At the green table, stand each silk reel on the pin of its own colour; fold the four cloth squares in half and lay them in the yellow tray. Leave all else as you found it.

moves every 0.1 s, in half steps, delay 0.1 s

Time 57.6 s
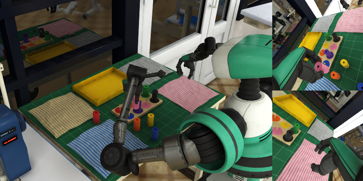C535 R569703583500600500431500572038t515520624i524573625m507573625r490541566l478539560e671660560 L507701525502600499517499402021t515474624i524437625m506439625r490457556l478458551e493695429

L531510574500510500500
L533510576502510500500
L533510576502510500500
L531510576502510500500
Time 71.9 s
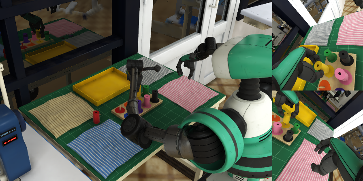C535 R569703583500600500431500572038t515520624i524573625m507573625r490541566l478539560e672660560 L508719570501600504502504400022t516472624i524434625m506436625r490457556l478459551e509693463

L500518498
L500518500
L500518500
L500516500
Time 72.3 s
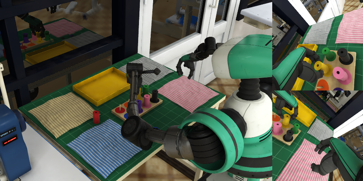C535 R569703583500600500431500572038t515520624i524573625m507573625r490541566l478539560e672660560 L508723570501600504502504400022t516472624i524434625m506436625r490457556l478459551e510694463

L500514498
L500508500
L502504500
L502502500
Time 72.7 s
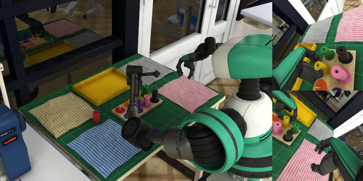C535 R569703583500600500431500572038t515520624i524573625m507573625r490541566l478539560e672660560 L508725570501600504502504400022t516472624i524434625m506436625r490457556l478459551e510695462

hold
hold
Lt500494499i500503500m500503499
Lt500498500i500501500m500501500
Lt500501500i500499500m500499500
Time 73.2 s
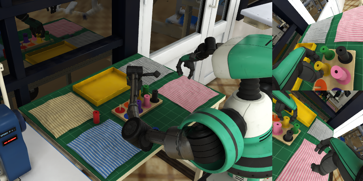C535 R569703583500600500431500572038t515520624i524573625m507573625r490541566l478539560e672660560 L508725570501600504502504400023t516473625i524434625m506436625r490457556l478459551e510695462

Lt500501500m500499500
Lt500502500i500498500m500498500
Lt500502500i500497500m500497500
Lt500505500i500494500m500493500r500501501l500501501
Lt500506500m500493500r500500503l501502503
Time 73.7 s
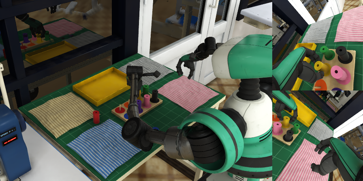C535 R569703583500600500431500572038t515520624i524573625m507573625r490541566l478539560e672660560 L508725570501600504502504400029t516475625i524431625m506433626r490457556l478459551e510695462

Lr500502506l501502505
Li499499500r500501503
Lr500503504
Lr500502504l500500502
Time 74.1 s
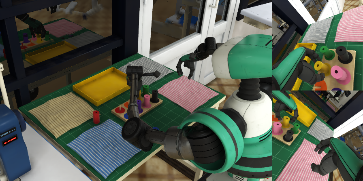C535 R569703583500600500431500572038t515520624i524573625m507573625r490541566l478539560e672660560 L508725570501600504502504400039t515481625i524426625m506426626r490459561l479461556e510695462

hold
Ll500500502
Lr500499501
Lr500499501l501500502
hold
Lt500502500i500498500m500497500r500500501
L500492500t500506500i500493500m500493500
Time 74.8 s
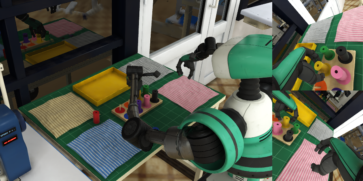C535 R569703583500600500431500572038t515520624i524573625m507573625r490541566l478539560e672660560 L508725570501600504502504400039t515481625i523426625m506426626r490460566l479461559e510695462

L500484500
L500470500
L500458498e490478503
L501450492
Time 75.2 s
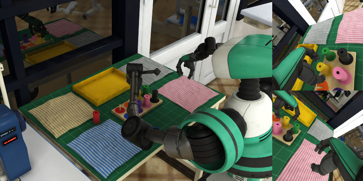C535 R569703583500600500431500572038t515520624i524573625m507573625r490541566l478539560e672660560 L508719570501600504502504400052t515486625i523420625m506420626r490460566l479461560e509693463

L499452482498498500500
L500466460498496500500
L499482437498494500500
L499496423498494500500
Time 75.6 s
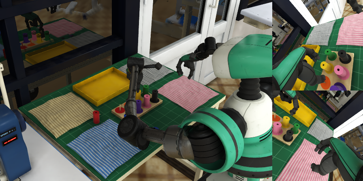C535 R569703583500600500431500572038t515520624i524573625m507573625r490541566l478539560e672660560 L508712562501600503505503400052t515487625i523419625m506419626r490460566l479461560e504693457

L498500419498494500500
L500500419496494501500
L500500419496494499500
L500502419496494499500
